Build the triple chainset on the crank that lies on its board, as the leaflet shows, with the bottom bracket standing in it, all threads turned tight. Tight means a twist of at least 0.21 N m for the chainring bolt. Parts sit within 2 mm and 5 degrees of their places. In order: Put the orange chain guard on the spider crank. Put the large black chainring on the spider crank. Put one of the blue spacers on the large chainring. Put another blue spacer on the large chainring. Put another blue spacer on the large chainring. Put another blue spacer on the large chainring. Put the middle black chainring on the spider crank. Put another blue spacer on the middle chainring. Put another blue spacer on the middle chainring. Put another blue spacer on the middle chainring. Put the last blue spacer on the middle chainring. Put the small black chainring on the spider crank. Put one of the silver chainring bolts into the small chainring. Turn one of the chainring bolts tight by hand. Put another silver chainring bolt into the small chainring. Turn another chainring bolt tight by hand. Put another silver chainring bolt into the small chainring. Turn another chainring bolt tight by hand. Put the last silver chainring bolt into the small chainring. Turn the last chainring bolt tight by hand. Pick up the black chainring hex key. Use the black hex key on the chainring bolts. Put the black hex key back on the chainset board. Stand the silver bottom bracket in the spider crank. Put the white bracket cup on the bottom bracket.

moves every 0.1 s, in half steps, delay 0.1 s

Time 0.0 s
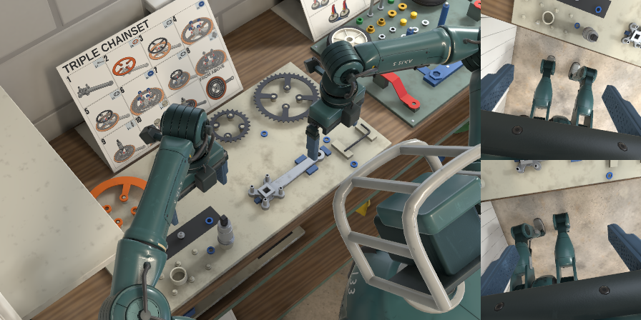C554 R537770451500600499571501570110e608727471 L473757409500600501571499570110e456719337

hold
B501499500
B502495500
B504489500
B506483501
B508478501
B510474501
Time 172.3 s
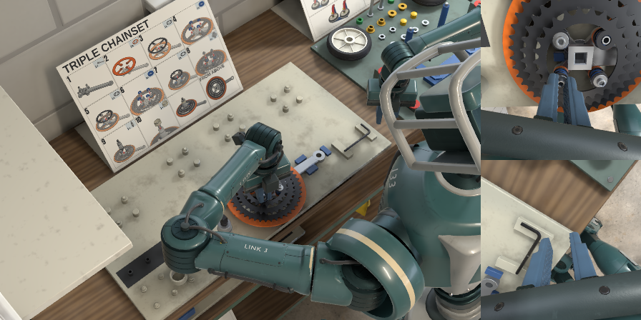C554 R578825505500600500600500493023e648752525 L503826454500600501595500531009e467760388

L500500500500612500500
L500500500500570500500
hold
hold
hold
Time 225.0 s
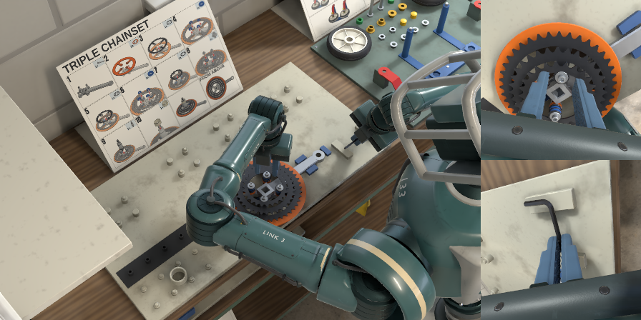C554 R560832498473592530558540429004e640798514 L505823470500600501598500481030e478759401

R445464470461524510500 L458450429500450500500
R428476460448530512500 L448446414500438500500e472468407
R420482455440534512500 L443444408499432498500e477468397
R419482454438534509500 L444446405499432498500e485474394
R419480454437534504500 L444448405497432499500e492482394
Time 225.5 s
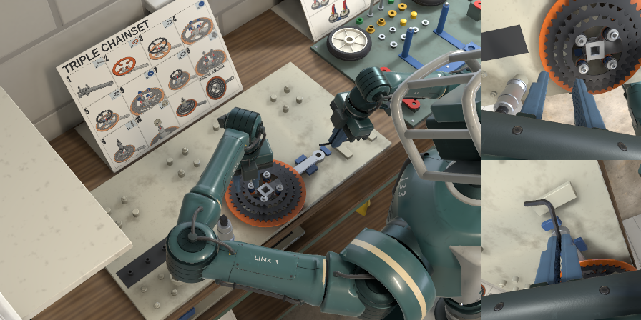C554 R541823487467594491530501405004e623804511 L490808447500600501592500539030e470750373

R420480455438534502500 L446454408497434499500e500484402
R422478457437532497500 L458480429497448499500e503496423
R423476456438530494500 L473506451498464501500
R422476457437530490500 L486512476500482500500
R422476457438528487500
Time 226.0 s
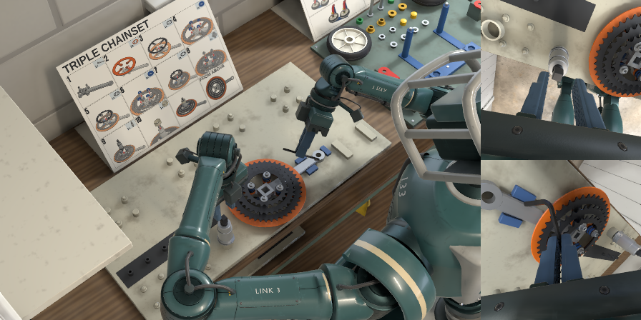C554 R521818476462580453503450413004e609810505 L481803430500600500569500572030e471749356

R423478459438524484500
R425484462439522482500
R441502471451516485500
R459518480466510490500
R480516489484506494500 L500500500
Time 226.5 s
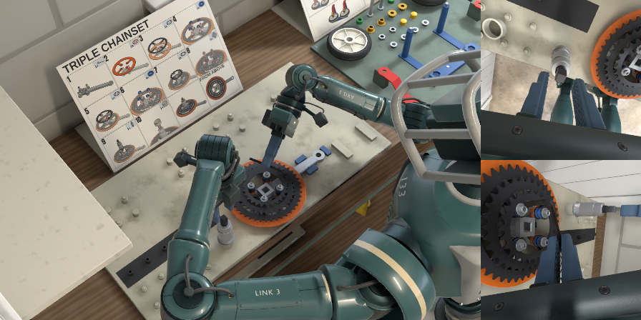C554 R503816466460553425479415451004e593812495 L480803430500600501569500573030e471750355

R495506496
Re498506494
hold
hold
hold
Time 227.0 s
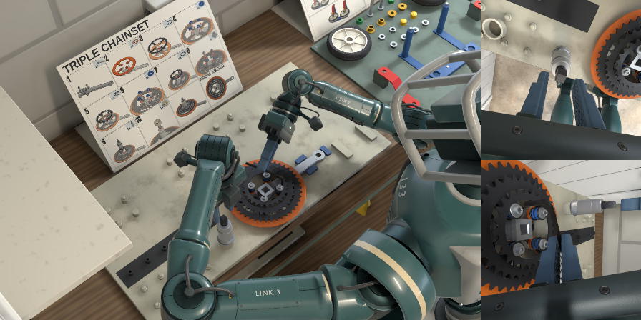C554 R501817465460550424476414455004e592814492 L480803430500600500569500573030e471750355

R498502501498498501500
R497506502
R495506503497498502500
R497506502
R497506502498498501500
R497508502498496501500
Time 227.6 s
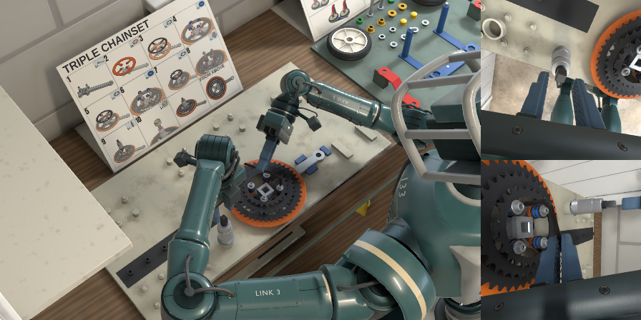C554 R500819466460548422478412457004e591814491 L480803430500600501569500573030e471750355

R498506501
R498506501
R500506500
R500506500
R500504500
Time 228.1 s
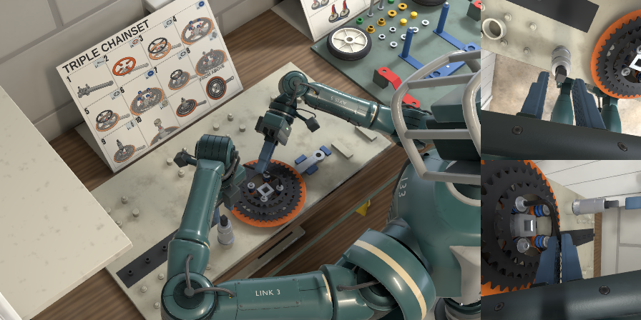C554 R500820466461548421479412457004e590814491 L480803430500600500569500573030e471750355

hold
hold
hold
R502500506501514502500
R504500512501528502500
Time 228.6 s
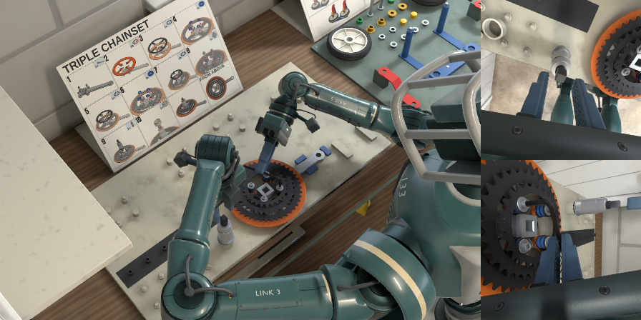C554 R500821466459548423478412457004e592815491 L480803430500600501569500573030e471750355

R506502515500534500500
R506502513500534500500
R506502513500532500500
R509502513500532500500
R509502513500534500500
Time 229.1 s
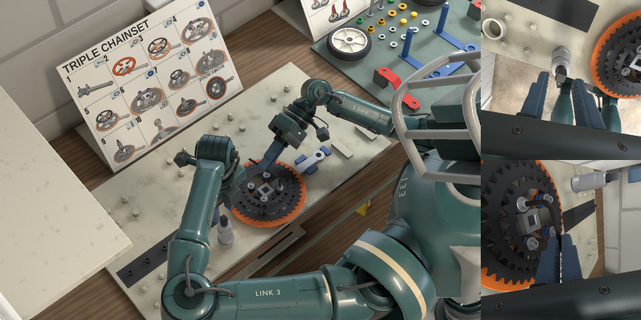C554 R502821469439548437468412465004e602821490 L480803430500600501569500573030e471750355

R511502512499534498500
R511502512499534498500e536524478
R511502512499532498500
R507502507497520499500
hold
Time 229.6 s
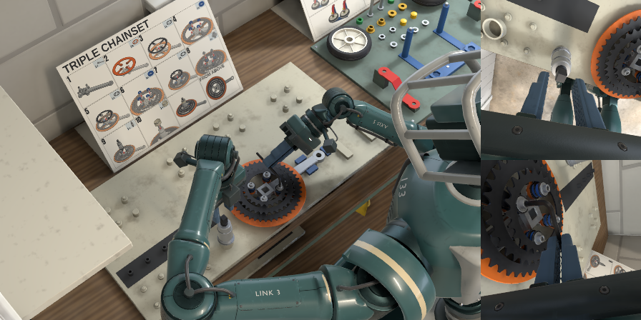C554 R504821472423547458459412476004e613827485 L480803430500600501569500573030e471750355

R502500503
hold
R501500502502498499500
R498500497500486500500
R494500495500476500500
R493498493500476500500
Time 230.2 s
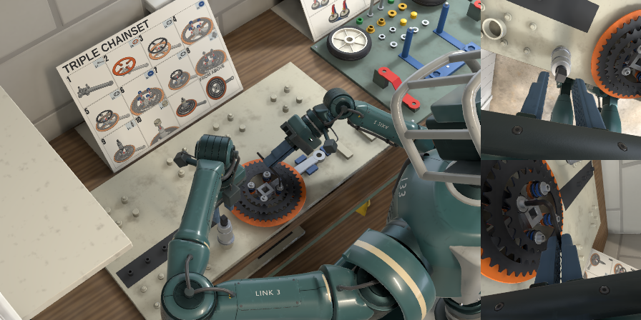C554 R504821472424547455460412475004e612827486 L480803430500600501569500573030e471750355

R494496495500482500500
R498494497500490500500
R499490498
R502488499
R498486497502498499500
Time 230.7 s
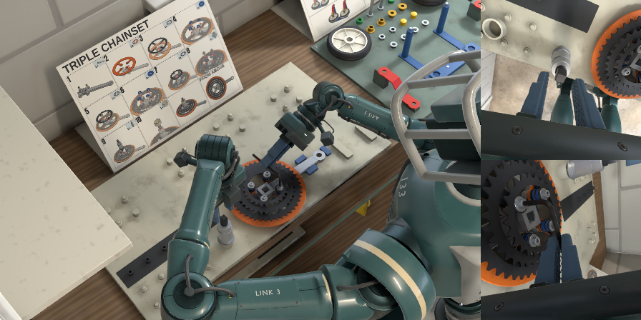C554 R503820471431547445463412470004e608824488 L480803430500600500569500573030e471750355

R485486486502486499500
R470486470503472498500
R458490461502462499500
R456496458500460500500
R462506463498466501500
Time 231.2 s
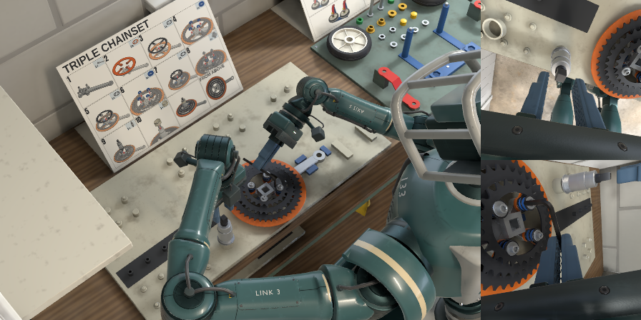C554 R497816465443549434469413463004e596818490 L480803430500600500569500573030e471750355

R473512472499474503500
R485510486
R495504496500496500500
R500500500
hold
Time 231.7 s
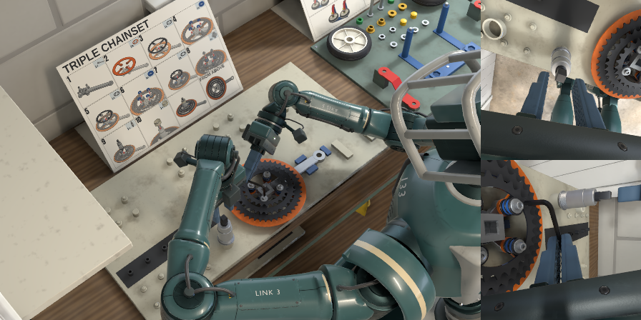C554 R491818459456548424477412458004e585812488 L480803430500600500569500573030e471750355

hold
R498506501506504501500
R498510501508506502500
R498510501
R500508500502500499500
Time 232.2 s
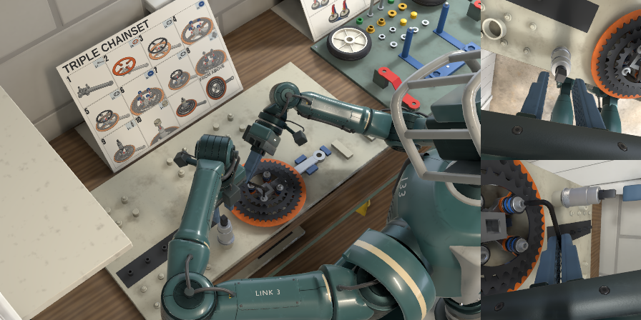C554 R491820459454550427477414455004e586812488 L480803430500600501569500573030e471750355

R500508500502500499500
R500506500
hold
hold
hold
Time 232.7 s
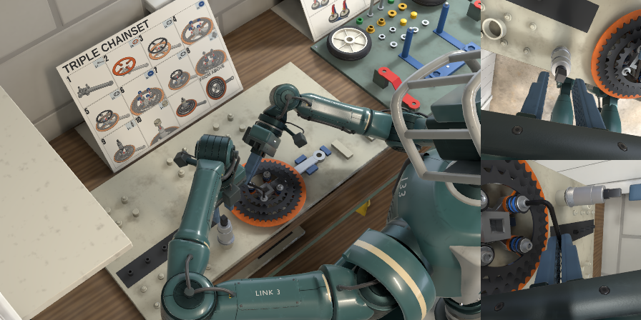C554 R491821459455551427476414454004e586813488 L480803430500600500569500573030e471750355

R502502506500514500500
R504502512500530500500e537530494
R507502514500536500500
R507502514500536500500
R509502513500536500500
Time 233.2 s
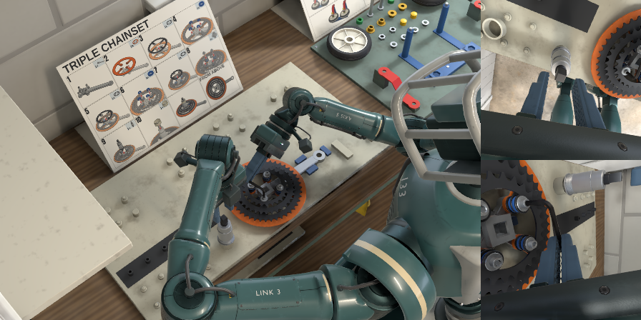C554 R492821461440551438468414460004e593818487 L480803430500600501569500573030e471750355

R509502513499536498500
R510502515499536498500
R512504514499536498500
R514504513499536498500
R512504511498534497500
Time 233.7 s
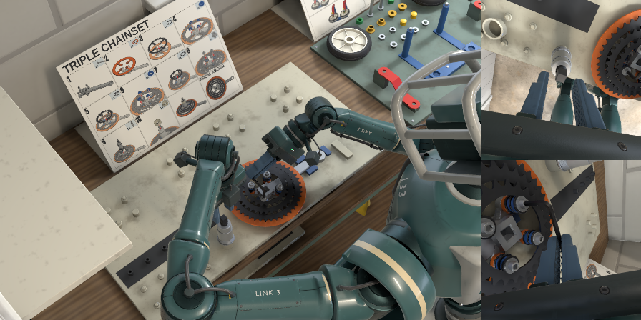C554 R495821464422550463457414473004e604826484 L480803430500600501569500573030e471750355

R508504509498522497500
hold
hold
R497504499499490498500
R493502497499478498500
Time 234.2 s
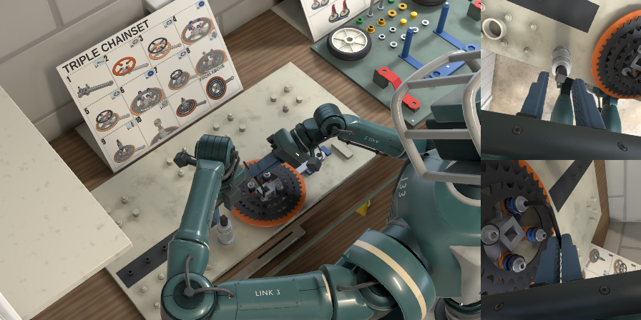C554 R496821465419550469455414477004e606827482 L480803430500600501569500573030e471750355

R492502496499476498500
R495498496500482500500
R497492499
R500488500
R500486500500498500500
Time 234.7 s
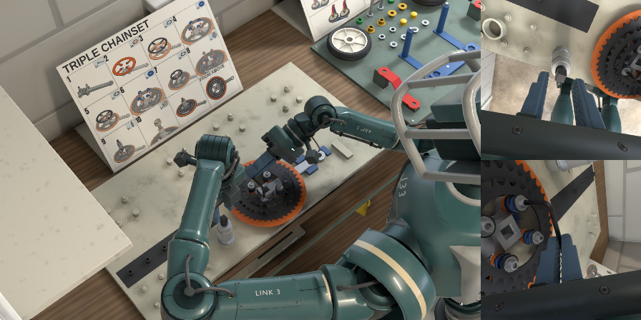C554 R494820464425551457458414471004e603824486 L480803430500600500569500573030e471750355

R497486499502496499500
R488486501504482495500
R480488502505464494500
R473492504505454494500
R471496503504450495500
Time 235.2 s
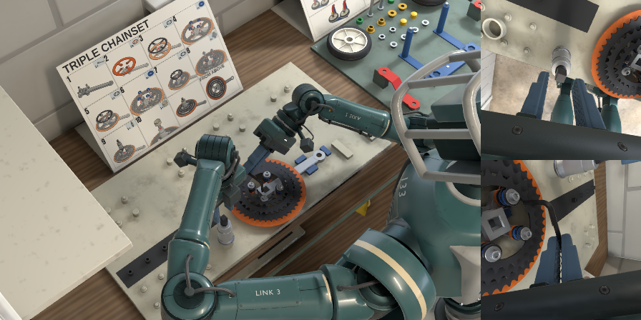C554 R490817465439555443463417459004e592815491 L480803430500600500569500573030e471750355

R471496503500448500500
R472498505495450503500
R475506505493456505500
R479512505493464505500
R488510504495480503500
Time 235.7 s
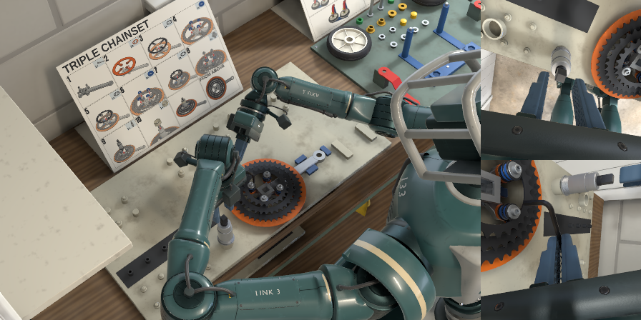C554 R483818466468551420485414451004e572796489 L480803430500600500569500573030e471750355

hold
hold
hold
hold
hold
R500504500503500501500
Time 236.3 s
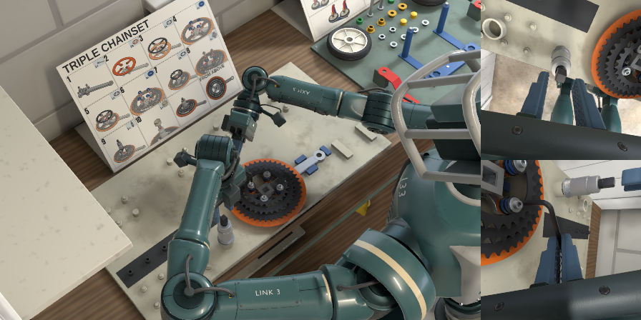C554 R483818466470550419486414451004e570794488 L480803430500600501569500573030e471750355

R500508500504502502500
R498512501505502504500
R498510501
R500508500
R500508500
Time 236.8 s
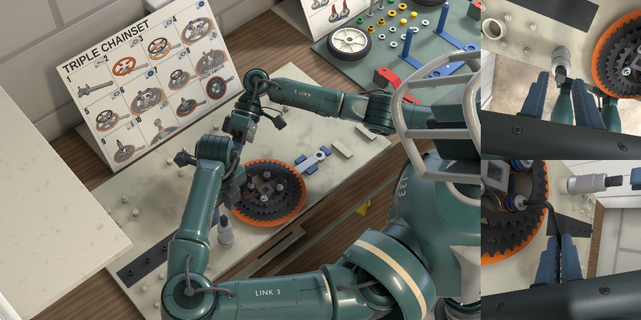C554 R482820466468552421487415449004e571796488 L480803430500600500569500573030e471750355

R500508500
hold
hold
R502502506502514499500
R502502513502528499500e543550509
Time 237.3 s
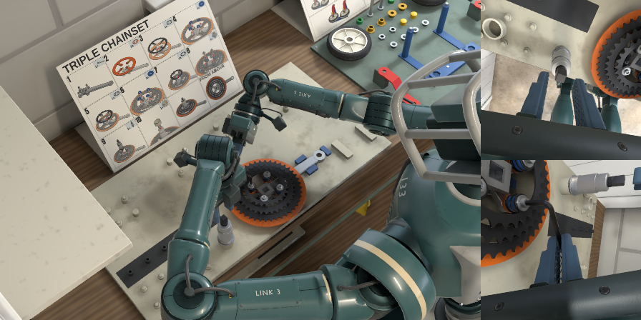C554 R482821466467552421486415449004e571796488 L480803430500600501569500573030e471750355

R504502517500532500500
R506502515500532500500
R506502515500534500500
R506504515500534500500
R507504514500534500500
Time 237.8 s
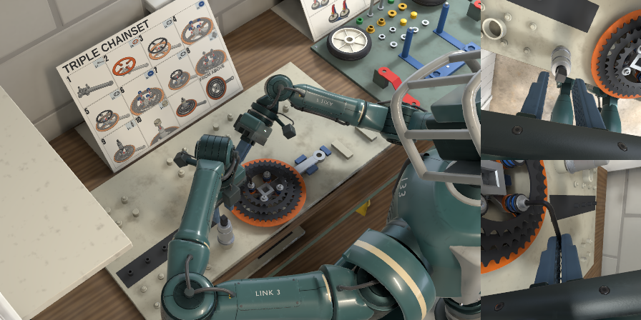C554 R484821470445552435472415455004e583808490 L480803430500600501569500573030e471750355

R509504516500534500500
R509504516501534497500
R510504515501532497500
R507504510499522498500
R505504507
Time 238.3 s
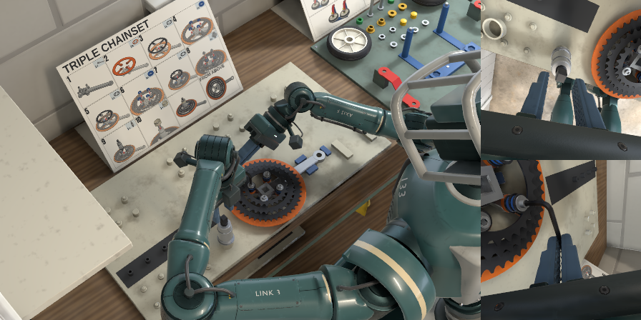C554 R486821473428552454461415465004e595817490 L480803430500600501569500573030e471750355

hold
hold
R498504501501488497500
R495502496501476497500
R495502493502476499500
R497498495500482500500
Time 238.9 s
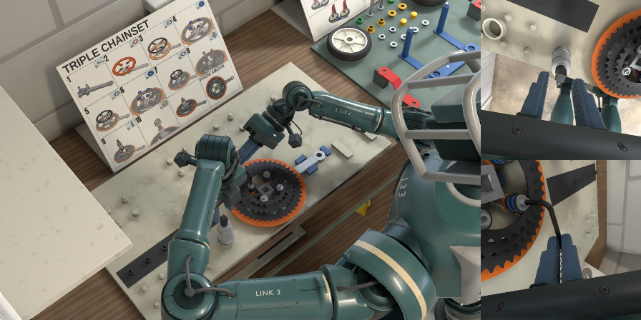C554 R485821472433552448463415462004e592815491 L480803430500600501569500573030e471750355

R499494498
R500490500
R500486500
R504486502
R519490514501498502500
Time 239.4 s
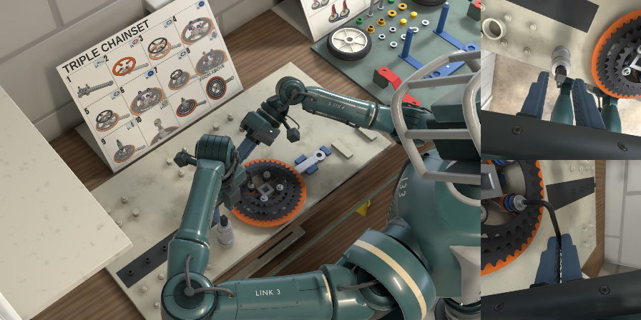C554 R485820471437552442466415459004e589812492 L480803430500600500569500573030e471750355

R537494525501496502500
R542502529500494500500e530508511
R540506526500494500500
R525506515
hold
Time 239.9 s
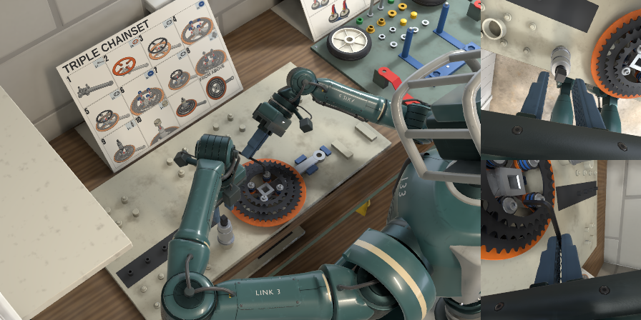C554 R493819477439552441468415458004e596813495 L480803430500600501569500573030e471750355

R500500500
hold
hold
R497504502503498498500
R495506503506498498500
R497508502
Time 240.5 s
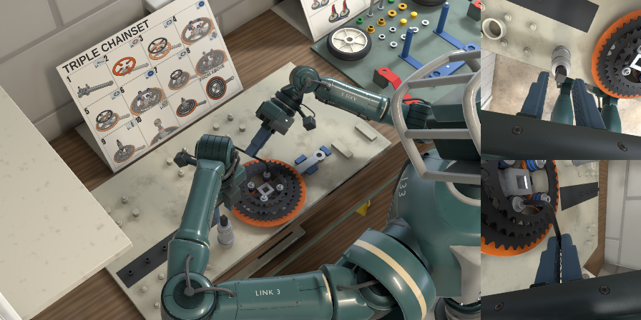C554 R494819478440553441468416457004e596813495 L480803430500600500569500573030e471750355

R498508501
R500506500
hold
hold
R503508505503514501500
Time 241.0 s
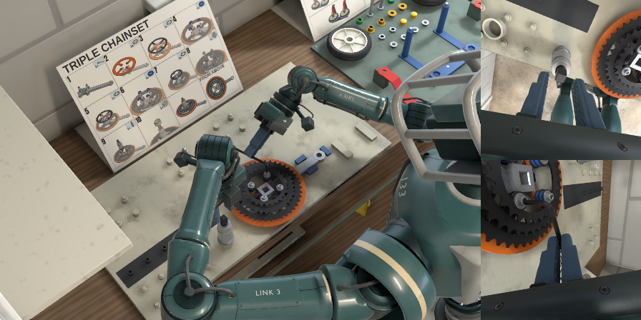C554 R493820478440554441468416455004e595813495 L480803430500600501569500573030e471750355

R508510512503528501500
R512510514503534501500
R510510510503528498500
R502510503503504498500
R494510495502476499500
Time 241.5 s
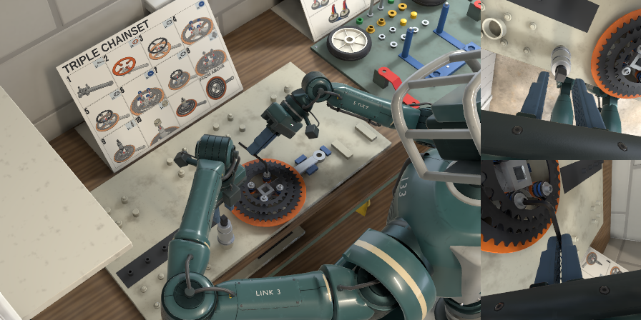C554 R495820480429554455460416462004e602817495 L481803430500600501569500573030e471750355

R492510488503464501500
R493510486504462499500
R494510485504462499500
R494508485503466501500
R497508492503486501500
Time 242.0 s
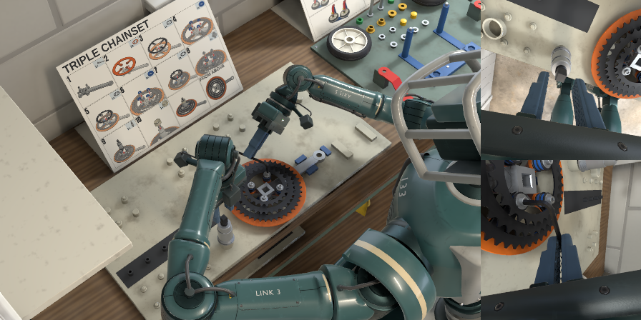C554 R493820477446554435473416452004e593811496 L480803430500600501569500573030e471750355

R502508503503506501500
R504508509503520501500
R505508511503524501500
R506508508503516501500
hold
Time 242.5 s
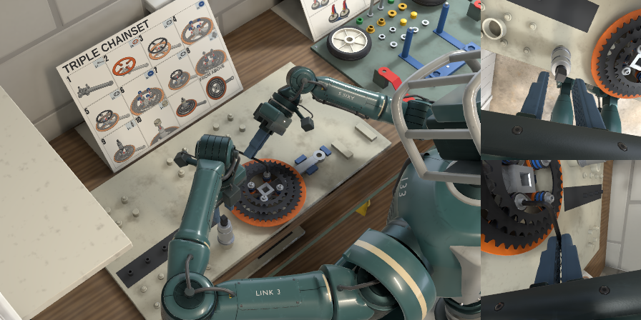C554 R493820478440554442469417455004e596812496 L481803430500600501569500573030e471750355

hold
R501508502
hold
R501504502
R501500502
R501496502
R501492502
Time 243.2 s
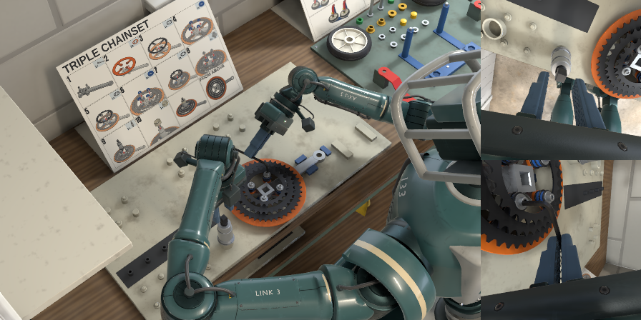C554 R494820478440555442468417454004e596812497 L480803430500600500569500573030e471750355

hold
hold
hold
R499500498495498503500
R496500498490496510500
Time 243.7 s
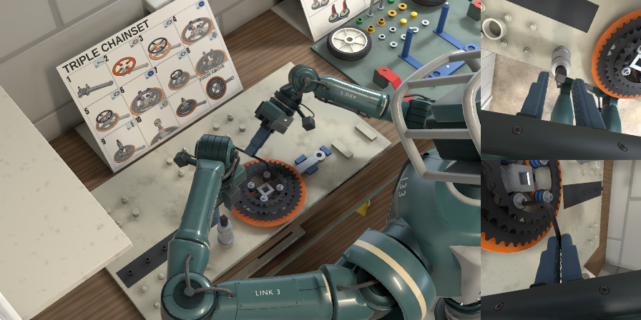C554 R494819478440554441469416455004e596812497 L480803430500600501569500573030e471750355

R496502498490496510500
R499506498
R499508498
Re499506491
R500504500500500500500
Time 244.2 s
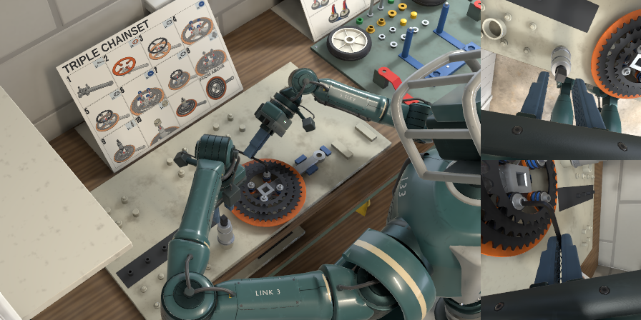C554 R493820478439548438474413458004e596814495 L480803430500600501569500573030e471750355

hold
hold
R503508505502514499500
R508510512502528499500
R512510514503534501500
